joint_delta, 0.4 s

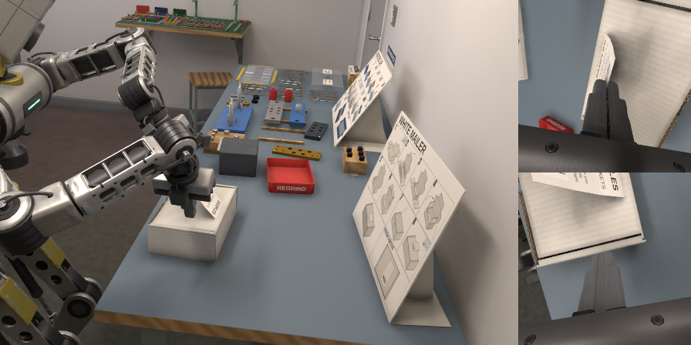R joints 71 52 -50 87 95 -96 -45, 503 -250 135, 9 43 -90, 98 -21 0, 0. L joints 112 -6 -100 82 79 -73 -9, 491 -132 164, 57 -11 -82, -80 15 -58, 0. Torso joints 356. Base. Camera 586 -1201 677, 5 90 -43, 100 -2 7

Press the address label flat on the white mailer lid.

R479486509521509533520500 L481507478572460506576501 B500500500
